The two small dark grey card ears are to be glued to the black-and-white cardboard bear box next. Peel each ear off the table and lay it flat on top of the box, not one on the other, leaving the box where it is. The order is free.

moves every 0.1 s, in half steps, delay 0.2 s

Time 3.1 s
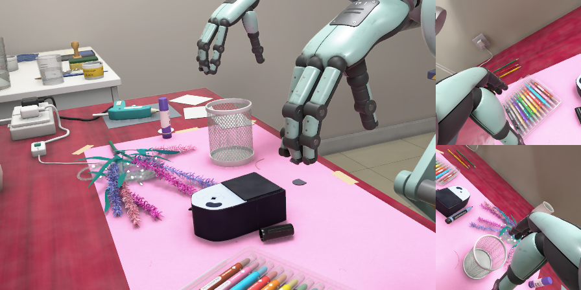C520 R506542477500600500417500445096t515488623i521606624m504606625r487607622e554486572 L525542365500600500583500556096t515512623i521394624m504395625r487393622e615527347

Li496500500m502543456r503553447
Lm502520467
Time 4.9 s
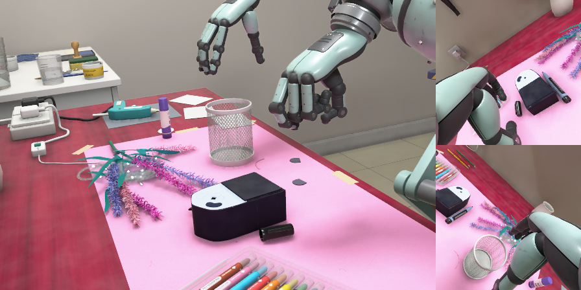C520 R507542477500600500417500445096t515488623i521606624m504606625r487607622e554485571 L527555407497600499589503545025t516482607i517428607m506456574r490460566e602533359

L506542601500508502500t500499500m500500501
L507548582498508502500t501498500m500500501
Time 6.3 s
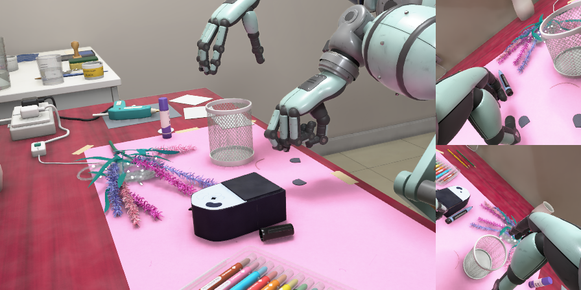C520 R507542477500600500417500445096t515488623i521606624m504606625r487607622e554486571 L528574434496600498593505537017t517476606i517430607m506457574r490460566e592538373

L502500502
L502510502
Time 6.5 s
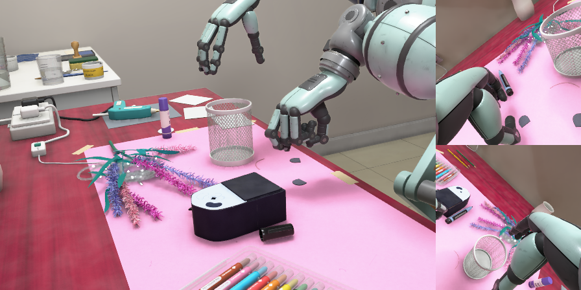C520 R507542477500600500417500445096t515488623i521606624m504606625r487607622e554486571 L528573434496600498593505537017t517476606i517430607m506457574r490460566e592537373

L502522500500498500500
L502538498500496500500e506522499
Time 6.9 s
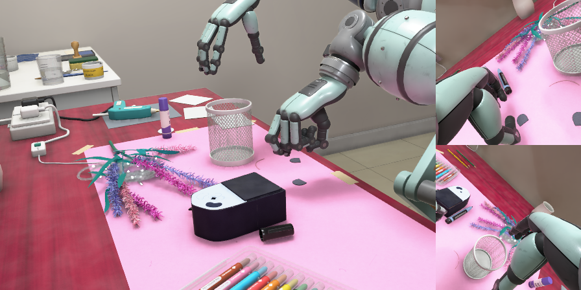C520 R507542477500600500417500445096t515488623i521606624m504606625r487607622e554486571 L528577434495600498592505538018t517476606i517430607m506457574r490460566e592539373

L502542500500496500500
L502530500
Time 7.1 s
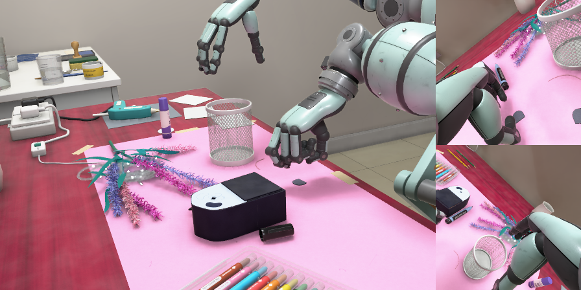C520 R507542477500600500417500445096t515488623i521606624m504606625r487607622e554485571 L527583434496600498592504540018t517476606i517430607m506457574r490460566e593541373

L502522500
L502516500
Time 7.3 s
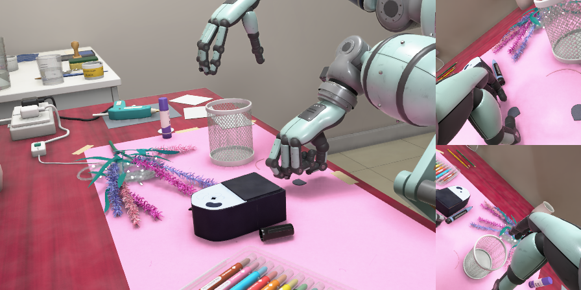C520 R506542477500600500417500445096t515488623i521606624m504606625r487607622e554486571 L527587434496600498591504541018t517476606i517430607m506457574r490460566e593543374

L502514502
L502510502
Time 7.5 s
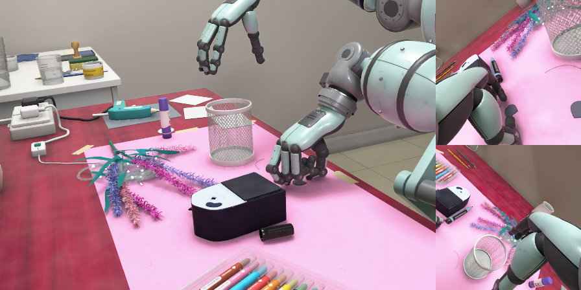C520 R507542477500600500417500445096t515488623i521606624m504606625r487607622e554486571 L527589433496600498591504541018t517476606i517430607m506457574r490460566e593545374

hold
R501500504 Lt501501502
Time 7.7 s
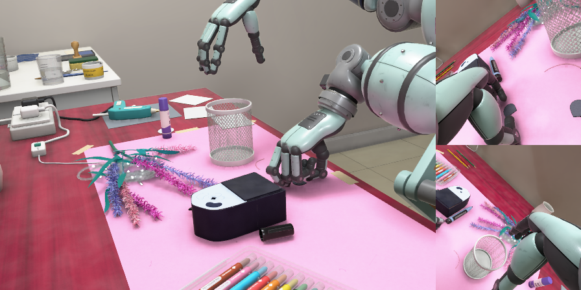C520 R507542477500600500417500445096t515488623i521606624m504606625r487607622e554486571 L527589434496600498591504541017t516475605i517430607m506457574r490460566e594546374

Lt501502502
Lt501500502i500501501
Lt501496502i500504501
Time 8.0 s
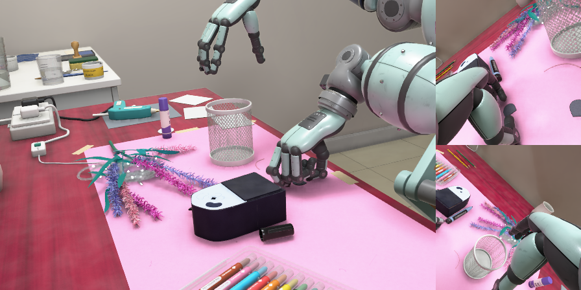C520 R507542477500600500417500445096t515488623i521606624m504606625r487607622e554486571 L527589434496600498591504541017t516475605i517430607m506457574r490460566e594546374

hold
Lt501496501i501505500
Li501505500
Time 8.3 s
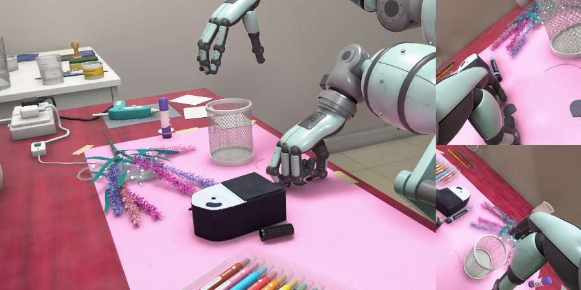C520 R507542477500600500417500445096t515488623i521606624m504606625r487607622e554486572 L527589434496600498591504541017t516475605i517431608m506457574r490460566e594546374

Li501505500
Lt501498501i500505500
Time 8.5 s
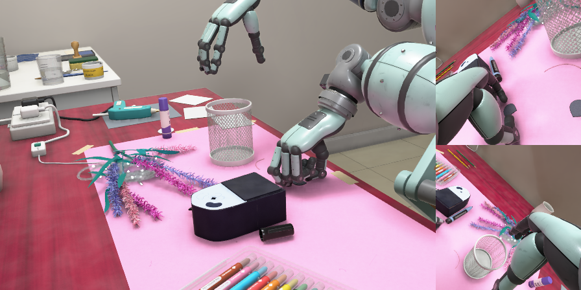C520 R507542477500600500417500445096t515488623i521606624m504606625r487607622e554486572 L527589434496600498591504541013t517473606i517434608m506457574r490460566e594546374

Lt501497501i500505500
Lt501496501i500504500
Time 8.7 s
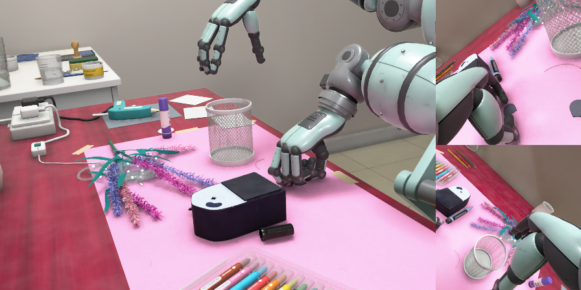C520 R507542477500600500417500445096t515488623i521606624m504606625r487607622e554486572 L527589434496600498591504541011t517472605i518437607m506457574r490460566e594546374

Lt501496501i501504500
Lt500500501i500501500
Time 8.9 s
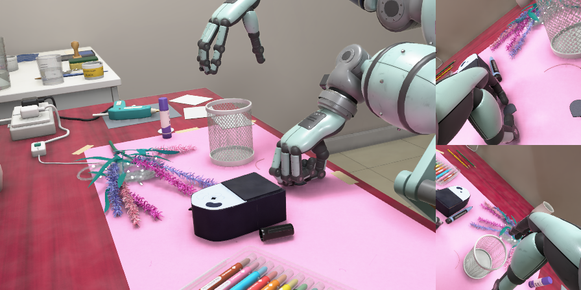C520 R507542477500600500417500445096t515488623i521606624m504606625r487607622e554486572 L527589434496600498591504541009t517472605i518439607m506457574r490460566e594546374

Li500502499m500500498r500499498
Lm500500497r500500497
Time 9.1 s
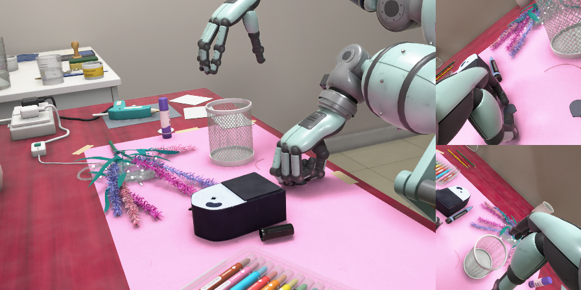C520 R507542477500600500417500445096t515488623i521606624m504606625r487607622e554486572 L527589434496600498591504541007t517470606i518440608m506457574r490460566e594546374

hold
Lt500499500m500500497r500500498
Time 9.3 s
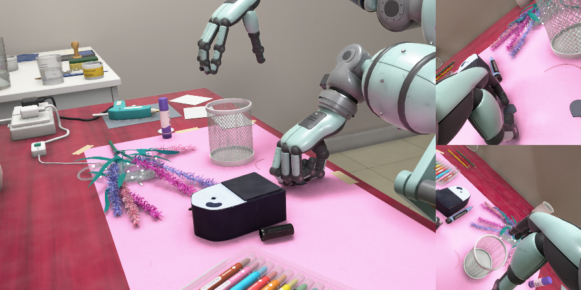C520 R507542477500600500417500445096t515488623i521606624m504606625r487607622e554486572 L527589434496600498591504541007t517470606i518440608m506457574r490460566e594546374

hold
hold
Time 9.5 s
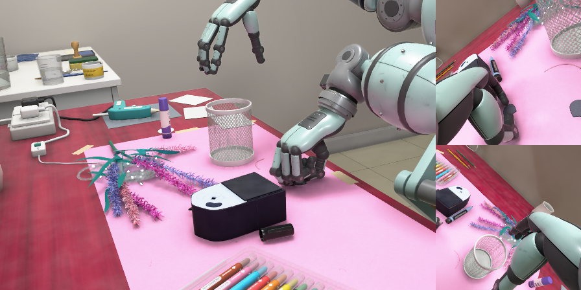C520 R507542477500600500417500445096t515488623i521606624m504606625r487607622e554486572 L527589434496600498591504541007t517471606i518440608m506457571r490460563e594546374

L502506500
L502504500
L502502500
L502500500
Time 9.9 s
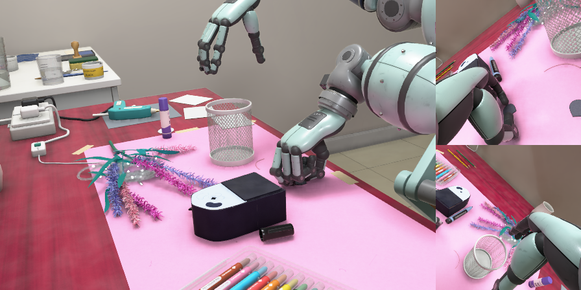C520 R507542477500600500417500445096t515488623i521606624m504606625r487607622e554486572 L527589434496600498591504541007t517470606i518439607m506457570r490459562e594546374

hold
L502498502
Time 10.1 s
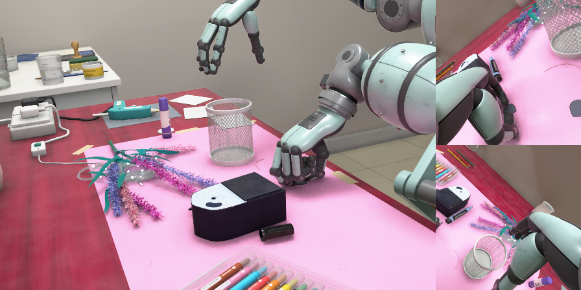C520 R507542477500600500417500445096t515488623i521606624m504606625r487607622e554486572 L527589434496600498591504541007t517470606i518439608m506457570r490459562e594546374

L502496502r500499499
L502492502
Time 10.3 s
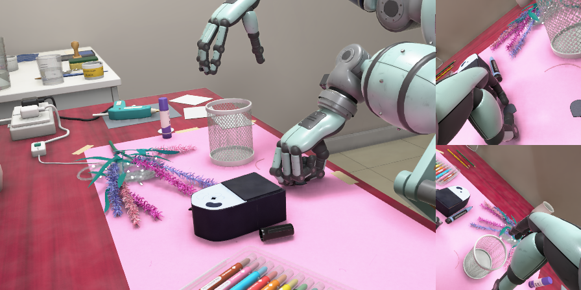C520 R507542477500600500417500445096t515488623i521606624m504606625r487607622e554486572 L527589433496600498591504541007t517470606i518439608m506457570r490459562e594546374

L502486502
L502480502
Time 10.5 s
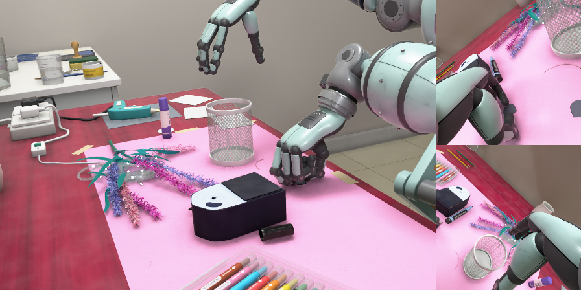C520 R507542477500600500417500445096t515488623i521606624m504606625r487607622e554486572 L527589433496600498591504541007t517470606i518440608m506457570r490459562e594546374

L502478502
L502480502
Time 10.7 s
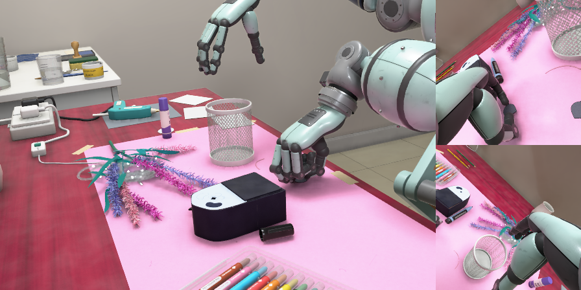C520 R507542477500600500417500445096t515488623i521606624m504606625r487607622e554486572 L527587433496600498591504541007t517470606i518440608m506457570r490458562e593545374

L502488502
hold
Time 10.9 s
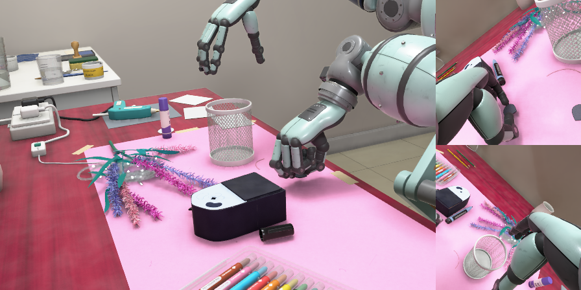C520 R507542477500600500417500445096t515488623i521606624m504606625r487607622e554486572 L527585433496600498591504541007t517470606i518440608m506457570r490458562e593544374

hold
L502486502
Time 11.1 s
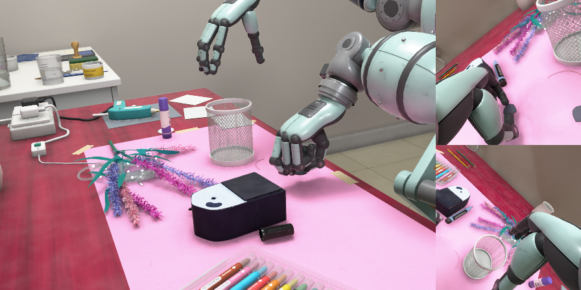C520 R507542477500600500417500445096t515488623i521606624m504606625r487607622e554486572 L527584433496600498591504541007t517470606i518440608m506457570r490458562e593543374

L502472502e498486498
L500452502e495472497
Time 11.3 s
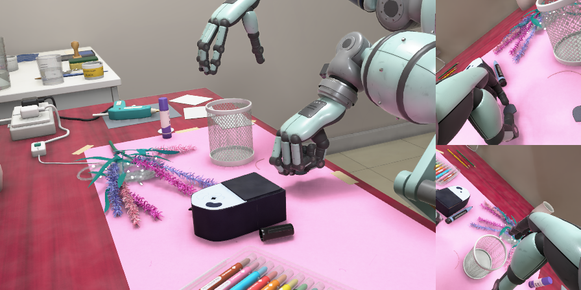C520 R507542477500600500417500445096t515488623i521606624m504606625r487607622e554486572 L527584433496600498591504541007t517470606i518440608m506457570r490458562e593543374

L498436498
L488420488500502500500
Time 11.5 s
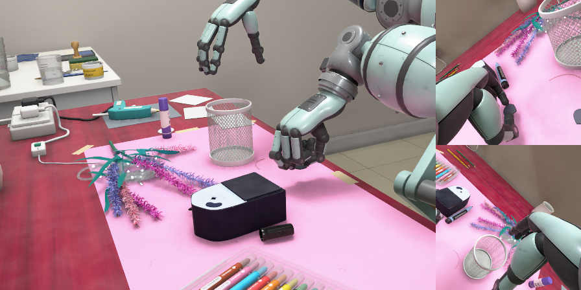C520 R507542477500600500417500445096t515488623i521606624m504606625r487607622e554486572 L527581433496600498591504541007t517470606i518440608m506457570r490458562e593542373

L471416477
L445436457
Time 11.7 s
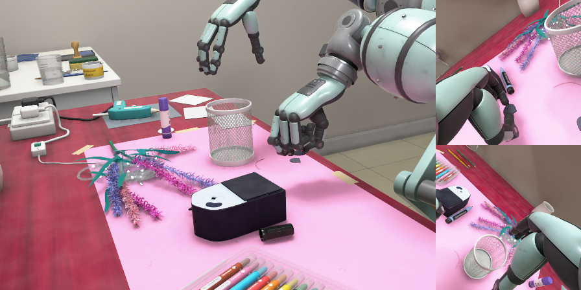C520 R507542477500600500417500445096t515488623i521606624m504606625r487607622e554486572 L527573433496600498591504541007t517470606i518440608m506457570r490458562e592538373

L424464441500502500500e502474491
L414484432
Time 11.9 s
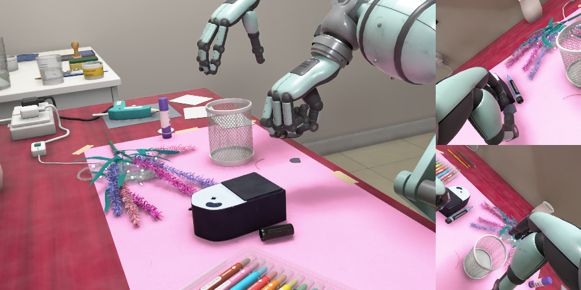C520 R507542477500600500417500445096t515488623i521606624m504606625r487607622e554486572 L523565430496600498592504540007t517470606i518440608m506457570r490458562e592533373

L412492431500502500500
L414496432
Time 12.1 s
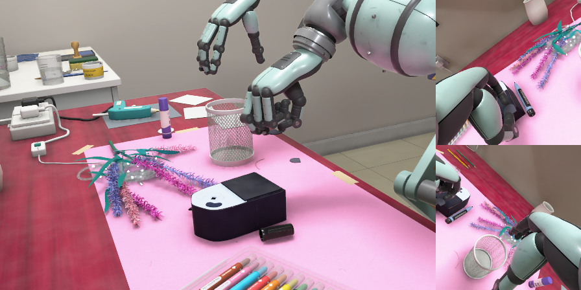C520 R507542477500600500417500445096t515488623i521606624m504606625r487607622e554486572 L514562423496600498592504539007t517470606i518440608m506457570r490458562e592530372

L419500436500502502500
L431510446
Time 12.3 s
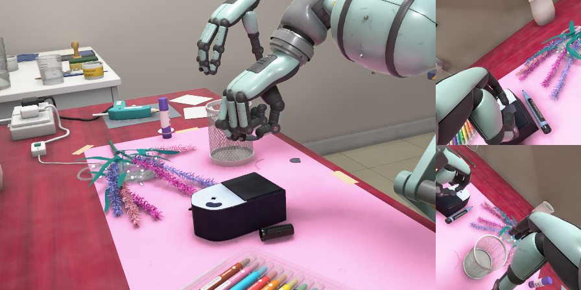C520 R507542477500600500417500445096t515488623i521606624m504606625r487607622e554486572 L505562415497600499592503539007t517470606i518440608m506457570r490458562e591528372

L447522457498502502500e490496522
L471528477e495498515
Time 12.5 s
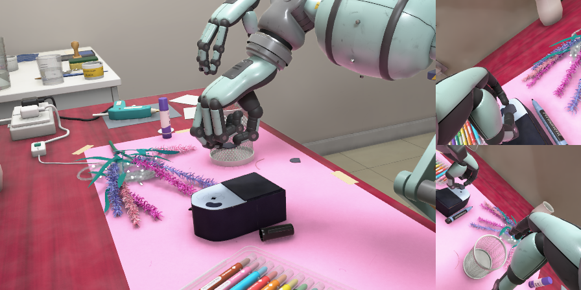C520 R507542477500600500417500445096t515488623i521606624m504606625r487607622e554486572 L496562409497600499592503538007t517470606i518440608m506457570r490458562e590528374

L492524491500502502500e494500509
L502516500e496512509
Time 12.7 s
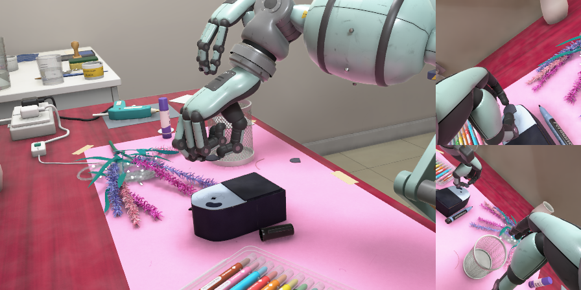C520 R506542477500600500417500445096t515488623i521606624m504606625r487607622e554486572 L491565405497600498593503538007t517470606i518440608m506457570r490458562e589527376

Le496508509
hold
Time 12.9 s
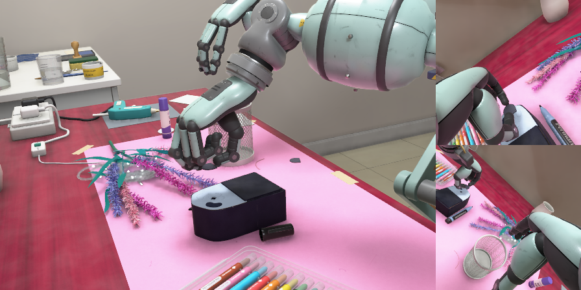C520 R507542477500600500417500445096t515488623i521606624m504606625r487607622e554486572 L490567404497600499593504537007t517470606i518440608m506457570r490458562e590527376

L505502503
hold
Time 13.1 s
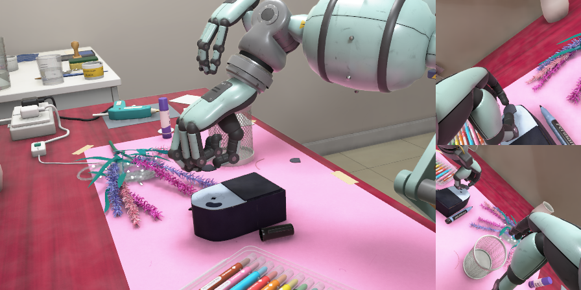C520 R507542477500600500417500445096t515488623i521606624m504606625r487607622e554485572 L490567404496600499593504537007t517470606i518440608m506457570r490458562e590527376

L504506501
L506516501
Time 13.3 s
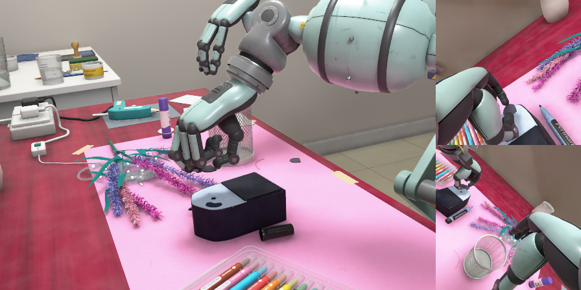C520 R507542477500600500417500445096t515488623i521606624m504606625r487607622e554486572 L490568404496600499593504537007t517470606i518440608m506457570r490458562e590527375

L506526501
L506530501
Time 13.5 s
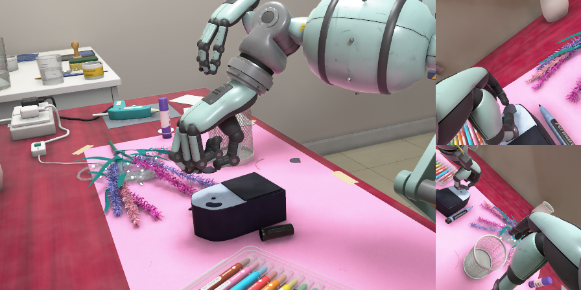C520 R507542477500600500417500445096t515488623i521606624m504606625r487607622e554486572 L490568404496600499593504537007t517470606i518440608m506457570r490458562e590527375

L504526501
L504520501
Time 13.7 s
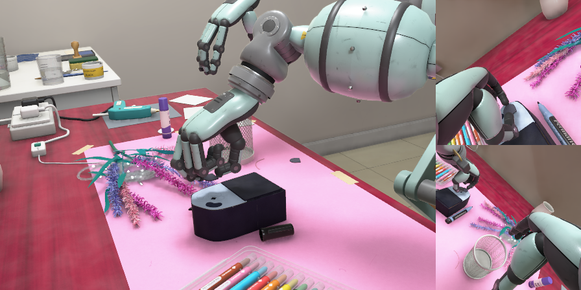C520 R507542477500600500417500445096t515488623i521606624m504606625r487607622e554486572 L491572404496600499593504537007t517470606i518440608m506457570r490458562e590529375

L505516503
L504512501
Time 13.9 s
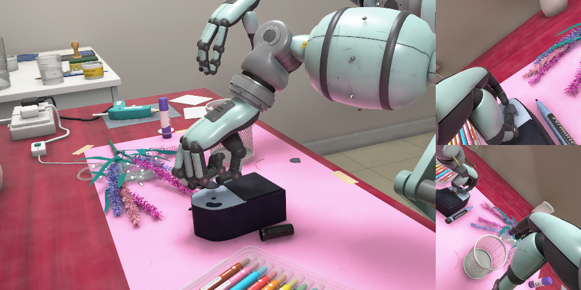C520 R507542477500600500417500445096t515488623i521606624m504606625r487607622e554486572 L491574404496600499593504537007t517470606i518440608m506457570r490458562e590531375

L504506501
hold
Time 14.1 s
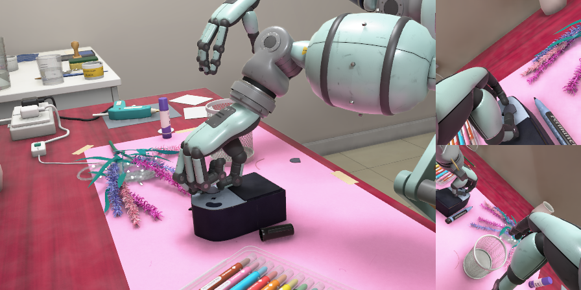C520 R507542477500600500417500445096t515488623i521606624m504606625r487607622e554486572 L491576404496600499593504537007t517470606i518440608m506457570r490458562e590532375

hold
hold
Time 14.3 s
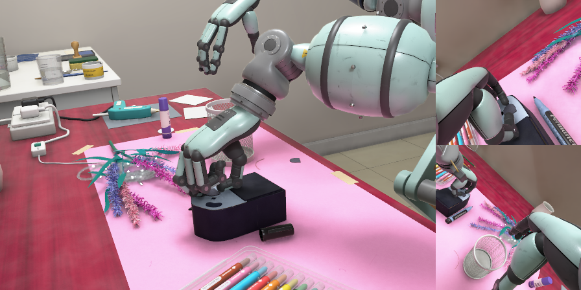C520 R507542477500600500417500445096t515488623i521606624m504606625r487607622e554486572 L491577404496600499593504537007t517470606i518440608m506457570r490458562e590532375

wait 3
L504502501
hold
L504504501
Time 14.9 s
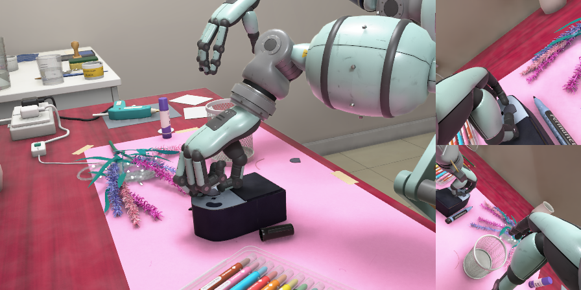C520 R507542477500600500417500445096t515488623i521606624m504606625r487607622e554486572 L491577404496600499593504537007t517470606i518440608m506457570r490458562e590532375

hold
hold
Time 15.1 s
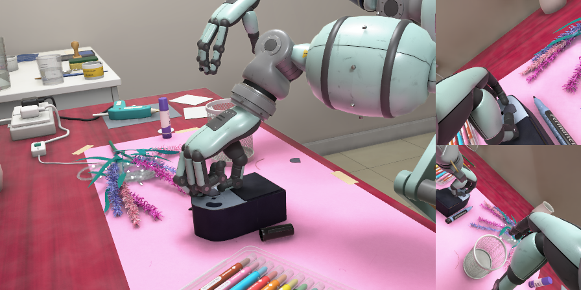C520 R507542477500600500417500445096t515488623i521606624m504606625r487607622e554486572 L491577404496600499593504537007t517470606i518439608m506457570r490458562e590533375

L502500502i500501500
Li500501500
L504498501t500501500i500499500
L504494501
L502486502t500502500i500498500
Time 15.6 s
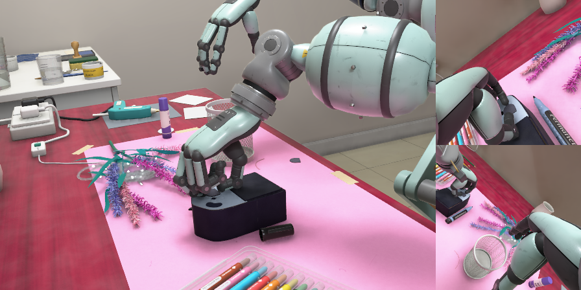C520 R507542477500600500417500445096t515488623i521606624m504606625r487607622e554486572 L491577404496600499593504537007t517470606i518439608m506457570r490458562e590533375

L503474504498502500500t500503500i500496500m500500501r500500501
L507458507500506500500t500506501i499492500m500500503r500501502
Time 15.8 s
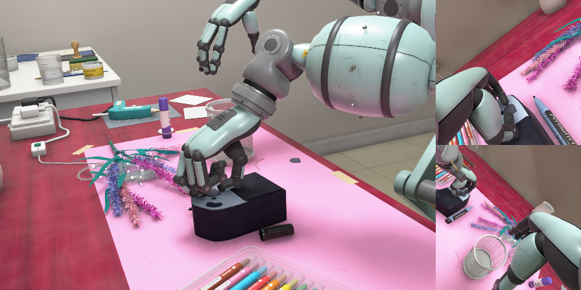C520 R507542477500600500417500445096t515488623i521606624m504606625r487607622e554486572 L491577404496600499593504537008t517471606i518439608m506457570r490458562e590532375

L513444514500508500500t500506501i499492500r500501503
L528444531500510500500t500503501m500500503r500501503e500474498
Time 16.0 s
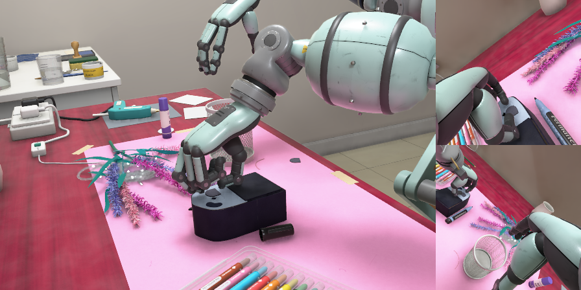C520 R506542477500600500417500445096t515488623i521606624m504606625r487607622e554486572 L491575404496600498593504537010t517472606i518437608m506457570r490458562e590531375

L543452555500514500500
L556470573500516500500t500499500m500500502
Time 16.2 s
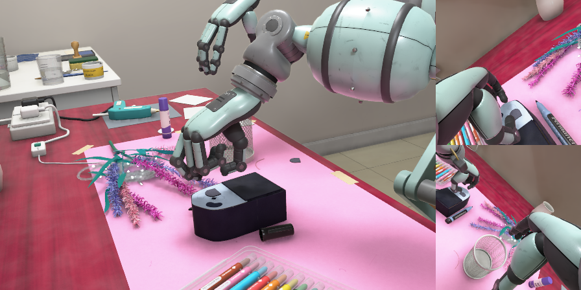C520 R507542477500600500417500445096t515488623i521606624m504606625r487607622e554486572 L492569405496600499594504534017t517476607i517432608m506457572r490459563e591529374

L562486584500516500500r500500501
L565498588500518500500
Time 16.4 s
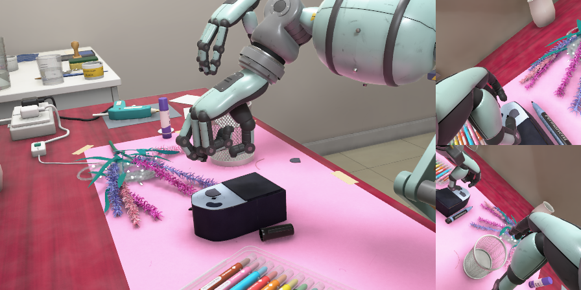C520 R507542477500600500417500444096t515488623i521606624m504606625r487607622e554486572 L496564410496600499596504529019t517477607i517430608m506457573r490460565e591526373

L565502588500520500500e495506507
L567502587500520498500
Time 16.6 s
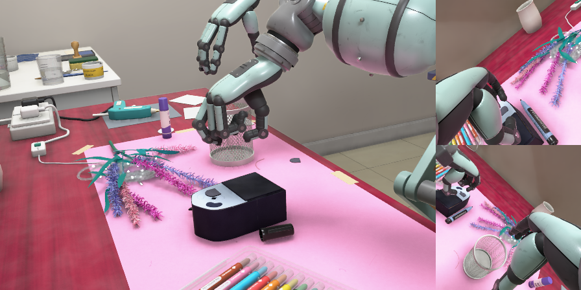C520 R507542477500600500417500445096t515488623i521606624m504606625r487607622e554486572 L502562419495600499597505524018t517477607i517429608m506457574r490460565e592526372

L567502587500520498500
L565500588500518500500
